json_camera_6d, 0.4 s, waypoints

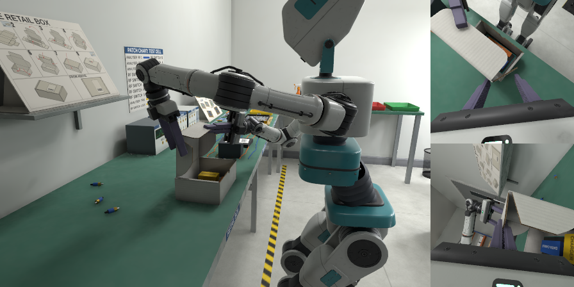R -28 -53 1119, -74 8 -67, -19 93 32, 2. L -121 16 989, 26 87 42, 51 24 -82, 70. Base. Camera 461, -1 -96 -26
{"right": {"position": [-0.028, -0.053, 1.119], "rotation": [-0.648, -0.361, 0.670, -0.189, 0.929, 0.318], "gripper": 0.002}, "left": {"position": [-0.121, 0.016, 0.989], "rotation": [0.817, -0.433, 0.381, 0.513, 0.242, -0.824], "gripper": 0.070}, "base": [0.000, 0.000, 0.000]}

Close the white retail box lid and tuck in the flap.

{"right": {"position": [-0.033, -0.085, 1.110], "rotation": [-0.607, 0.113, 0.787, 0.353, 0.925, 0.139], "gripper": 0.000}, "left": {"position": [-0.120, 0.018, 0.992], "rotation": [0.817, -0.434, 0.380, 0.512, 0.243, -0.824], "gripper": 0.070}, "base": [0.000, 0.000, 0.000]}
